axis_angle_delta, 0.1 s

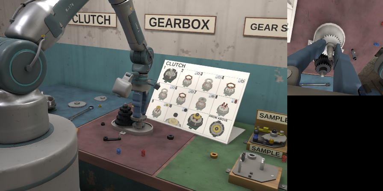R 558 101 77, -11 -3 -99, -95 -28 12, 28. Base. Camera -215 -680 497, 69 66 -29, 70 -71 2

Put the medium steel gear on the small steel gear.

position: 0.1 0.0 -1.2; rotation: 0.11 -0.99 -0.06 0.2; gripper: 0.0
base: 0.0 0.0 0.0
